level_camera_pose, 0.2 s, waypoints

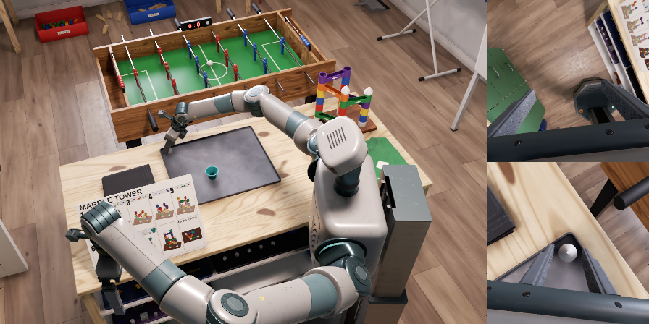R -368 1574 1622, -38 91 15, 37 0 93, 54. L -317 1110 653, 0 100 0, 3 0 100, 128. Base. Camera 1610, -1 72 70, 100 2 0
R408894656462591515537500593054 L421777413500600500503500600128 B500500500

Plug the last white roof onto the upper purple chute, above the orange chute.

R408896656462591515537500593014
